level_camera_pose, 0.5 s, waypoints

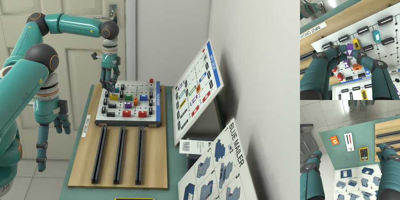R -229 626 809, 0 100 0, 16 0 99, 126, tips 0 -75 146, 12 74 147, -12 74 147. L -144 814 1447, 0 100 -4, 46 4 89, 8, tips 0 12 144, 12 -13 146, -12 -13 146. Base. Camera 931, 1 52 85, 100 -2 0
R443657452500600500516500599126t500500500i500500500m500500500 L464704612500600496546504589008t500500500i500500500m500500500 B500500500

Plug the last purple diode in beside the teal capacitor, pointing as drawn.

L466704641501600495512505599000t500476487i500521490m500521490
